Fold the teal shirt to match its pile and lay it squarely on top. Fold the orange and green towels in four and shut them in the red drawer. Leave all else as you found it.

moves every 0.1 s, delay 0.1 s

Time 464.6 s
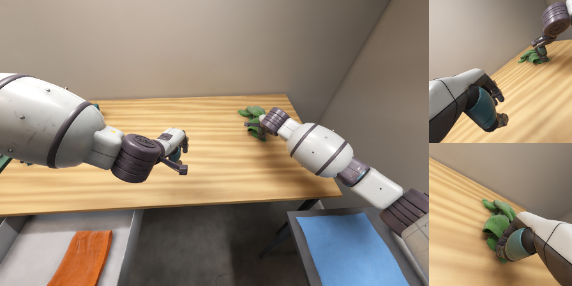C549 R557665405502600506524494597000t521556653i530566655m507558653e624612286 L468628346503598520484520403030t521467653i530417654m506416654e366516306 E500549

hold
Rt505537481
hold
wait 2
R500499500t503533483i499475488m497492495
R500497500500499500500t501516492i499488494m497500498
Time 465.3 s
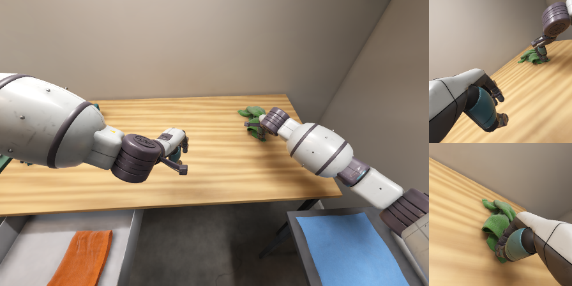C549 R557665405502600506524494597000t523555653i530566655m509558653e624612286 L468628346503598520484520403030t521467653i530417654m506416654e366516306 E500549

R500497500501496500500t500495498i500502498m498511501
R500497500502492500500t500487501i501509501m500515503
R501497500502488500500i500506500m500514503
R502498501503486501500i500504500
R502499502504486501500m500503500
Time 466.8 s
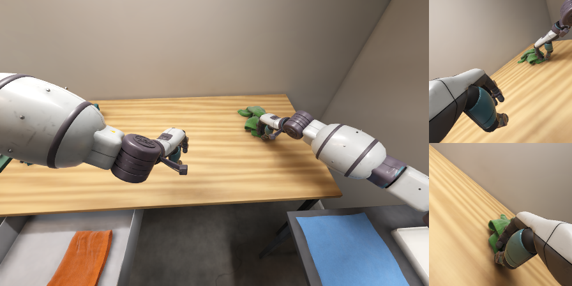C549 R559664407494598518467481592010t521543654i530573655m506573654e638600280 L468628346503598520484520403030t521467653i530417654m506416654e366516305 E500549

R499502500
hold
hold
Rm500501500
hold
hold
R500501500
R500502500
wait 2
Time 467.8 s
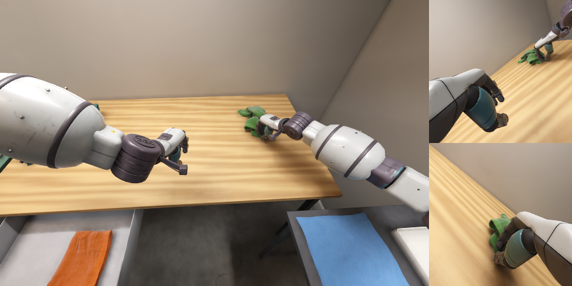C549 R559665407493598518467480592010t521543654i530573655m506573654e638601280 L468628346503598520484520403030t521467653i530417654m506416654e366516305 E500549

R500501500
Ri500499500
Rm499501501
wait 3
R500497500501500500500
R500493499503500501500
R501489498505500502500m501500500
R502487496507499502500
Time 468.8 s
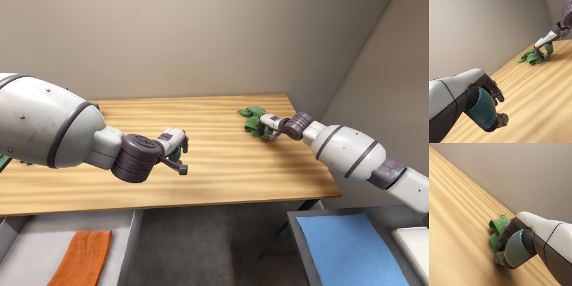C549 R559664406493598520467478592010t521543654i530573655m505574655e638601279 L468628346503598520484520403030t521467653i530417654m506416654e366516305 E500549

R504487495510500503500
R506489493512500505500i500501500
R508493494511500505500
R507495496509500503500
R503498497505500501500
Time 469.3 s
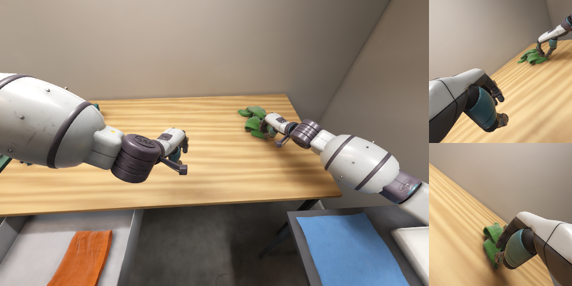C549 R561658404486592537469461587010t521543654i530573655m506574655e642604269 L468628346504598520484520403030t521467653i530417654m506416654e366516305 E500549

hold
hold
hold
hold
hold
R499501502500499501500
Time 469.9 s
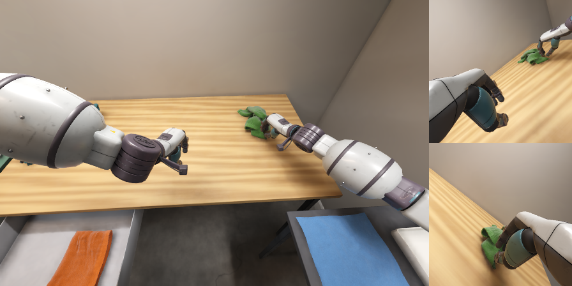C549 R562657404486590541469457585010t521543654i530574655m506574655e643605266 L468628346503598520484520403030t521467653i530417654m506416654e366516305 E500549

R497502504500497501500
R496503506501496500500
R496504507501495500500
R496505506500495500500
R498504507500495500500
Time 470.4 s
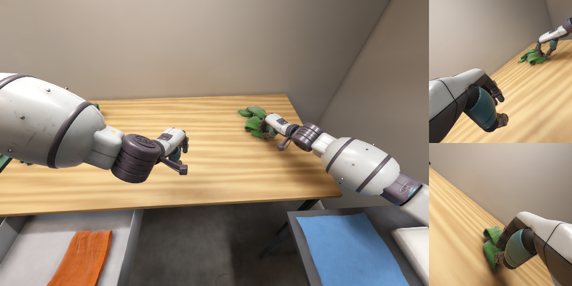C549 R560658406482590540464456582010t521543654i530574655m506574655e643603269 L468628346503598520484520403030t521467653i530417654m506416654e366516305 E500549

R499506506
R500507506
R499508504
R499508502
R500508501
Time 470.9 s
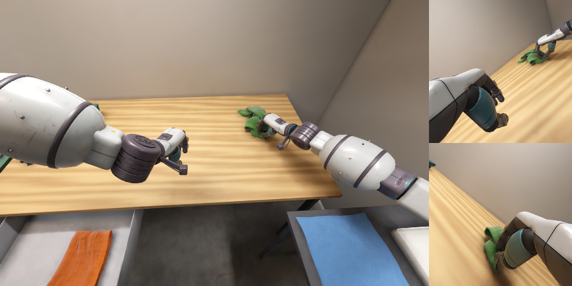C549 R559662409481590540461456581010t521543654i530574655m506574655e642601273 L468628346503598520484520403030t521467653i530417654m506416654e366516305 E500549

R501506500
hold
Rt500499500m500499499
hold
Ri500499500
Rt500498500
Rt500497500m499500500
R500501501
Rm499501500
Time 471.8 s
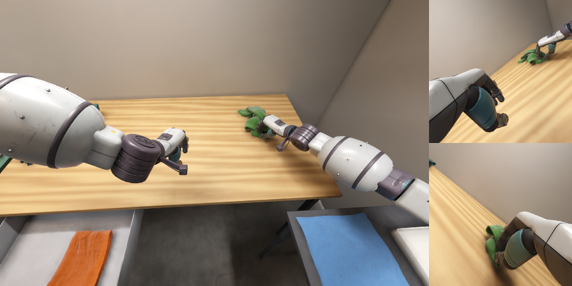C549 R559664409481590540461456581009t521544653i530573655m506573654e641602273 L468628346503598520484520403030t521467653i530417654m506416654e366516306 E500549

Rm500501501
R500502500
Rt501498501
Ri500501500
hold
Rt500497501
Rm501501500
R500501501499500500500t500495501i500502500m501502500
R499501502496500498500t500491501i500506500m501507500
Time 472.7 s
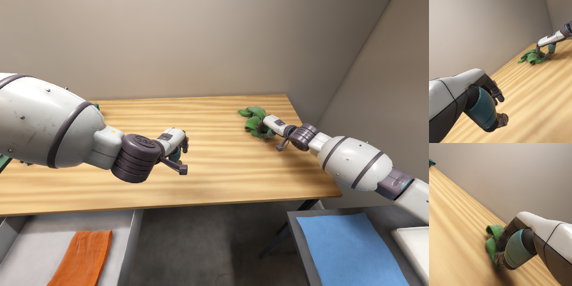C549 R559664410481590540461456581010t521543653i530573655m506574655e641602273 L468628346503598520484520403030t521467653i530417654m506416654e366516306 E500549

R498501504492500497500t500486500i500511500m500511500
R498500505491500497500t500481500i500515500m500515500
R498500505493500497500t501477499i500517499m500517499
R498500504494500497500t501475500i500518499m500519500
R498500504495500497500t501474499i500517498m500518499
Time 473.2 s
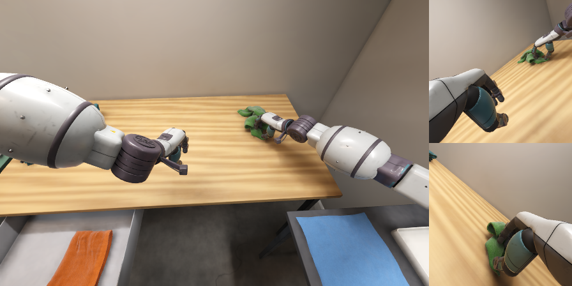C549 R559663411486595529459468586041t522530652i530591654m506590653e640596280 L468628346503598520484520403030t521467653i530417654m506416654e366516305 E500549

R498501504495500498500t500477500m500514500
R498502503496500498500i500507500m500508500
R499501503496500498500t500506501i500495502m500499501
R499502503496500498500t501527498i500482500m500489500
R499501504497500499500t502542492i500473497m500483498
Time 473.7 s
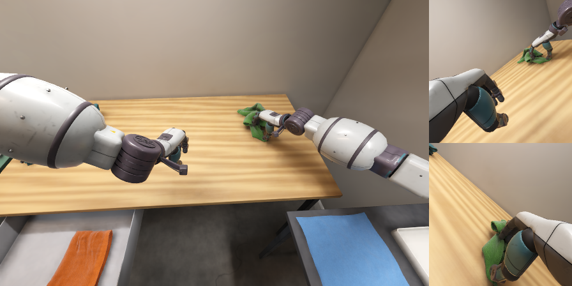C549 R558663413490597521458477588065t522517652i530601654m506604654e638593286 L468628346503598520484520403030t521467653i530417654m506416654e366516306 E500549

R498500504498500499500t502535492i500477496m500486498
R498500503498500499500i500483497m500488499
R498500503498500499500t500505500i500492499m500492500
R498500504498500499500t499499502i500495500m500495501
R498501504498500499500t499495503i500499501
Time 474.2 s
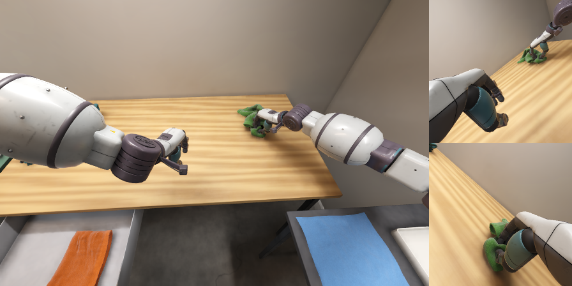C549 R557663414491598517458481589014t523549648i530579652m506585652e637592289 L468628346503598520484520403030t521467653i530417654m506416654e366516305 E500549

Rt499494503i500501501m500499501
Rt499495502m500499501
Rt499496502i500501501
Rt499496501i500502501
hold
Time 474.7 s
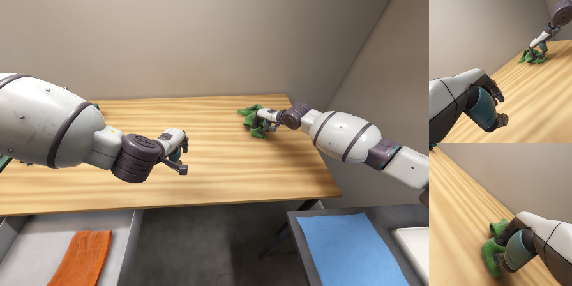C549 R557663415492598516458482589021t522540652i530579653m506584654e635591290 L468628346503598520484520403030t521467653i530417654m506416654e366516306 E500549

Rm500499501
Ri500502501
Rt500504499i500499500m500498500
Rt502516496i500491498m500494498
Rt503528490i499483494m500489496
Rt504531487i499479493m500488496
Rt503527488m500489496
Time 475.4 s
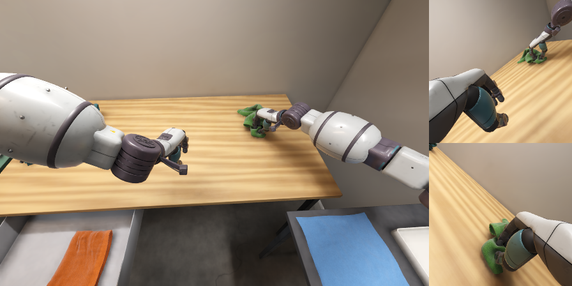C549 R557663415492598516458482589010t523548650i530576653m506579653e635591290 L468628346503598520484520403030t521467653i530417654m506416654e366516305 E500549

Ri500481493
Rt503526489i500480493
Rt503526488i500479492m501490496
Rt503527488m501489497
Ri500478491
Rm500489496
Rt503528487i499477491m500488495
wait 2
R500500500
R501496499t504529487
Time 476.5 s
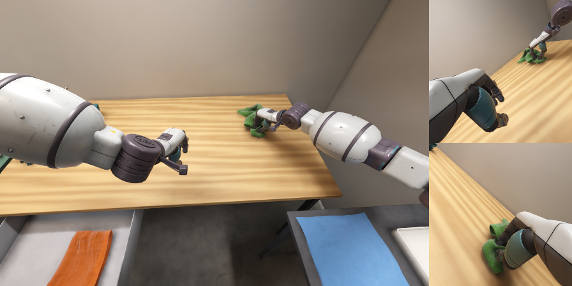C549 R557663415492598516458482589005t522550650i528575654m505576654e636591290 L468628346503598520484520403030t521467653i530417654m506416654e366516306 E500549

R502492498
R502486497i501477491
R501481495i501476491m501488496
R500478493
R500478492t503530486m501488495
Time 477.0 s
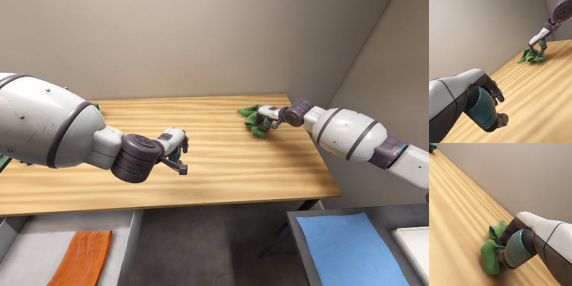C549 R557657413492598516458482589005t523550651i529574654m505575654e638589289 L468628346503598520484520403030t521467653i530417654m506416654e366516305 E500549

R499479491i500476490m501488495
R499480490
R499481488501500500500
R498481487t503531486
R497481486
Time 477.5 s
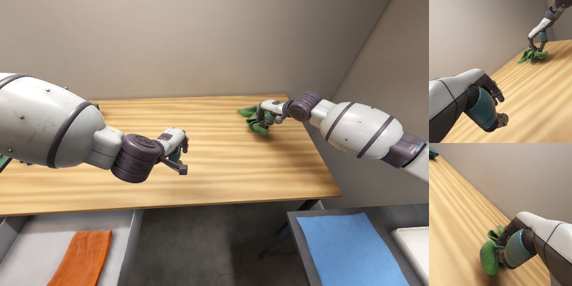C549 R557646408492598517458481589005t523549651i530574654m506574654e642585286 L468628346503598520484520403030t521467653i530417654m506416654e366516305 E500549

R497481486e509489494
R496486487t503532485
R497491490i499475490m501488495
R499496495
Rm501487494
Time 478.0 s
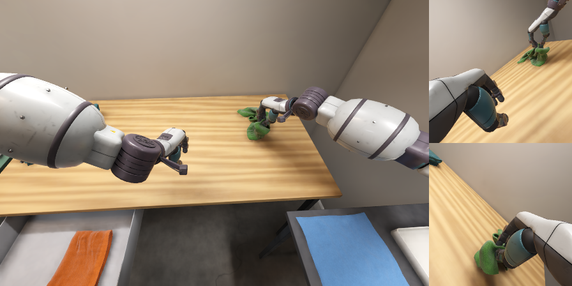C549 R555638402492598517458481589004t523550651i530574654m506575654e646582283 L468628346503598520484520403030t521467653i530417654m506416654e366516306 E500549

hold
hold
hold
R498492498501499501500
R496483497502499501500
R495473495503500501500
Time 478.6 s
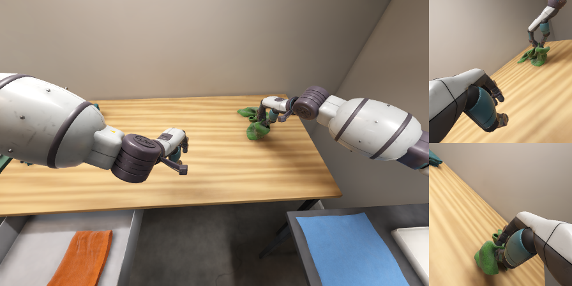C549 R555636401491598517458481588004t524549652i531573655m506574654e647581282 L468628346503598520484520403030t521467653i530417654m506416654e366516305 E500549

R493467493503500501500i498475489
R492463492503500501500
R492462492503500502500
R491463491503500502500e505487499
R491464491503499502500
